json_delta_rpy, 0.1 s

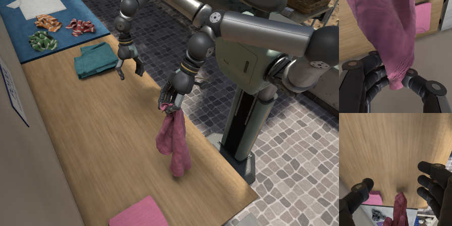R 525 -293 1137, 13 28 -95, -99 -2 -14, 69, tips 0 -44 145, 23 42 147, 0 43 147, -23 42 147. L 563 103 1289, 52 2 -85, 30 93 21, 2, tips 0 8 143, 23 -12 147, 0 -11 146, -23 -12 147. Base. Camera 842 546 1898, -34 -54 -77, -84 55 -1

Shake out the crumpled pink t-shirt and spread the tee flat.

{"right": {"position": {"x": 1.2, "y": -4.7, "z": 2.2}, "rotation": {"roll": 0.4, "pitch": -0.2, "yaw": 0.1}}, "left": {"position": {"x": 2.2, "y": -7.6, "z": 9.5}, "rotation": {"roll": 0.3, "pitch": -1.0, "yaw": -0.9}, "grip": 0.00}}
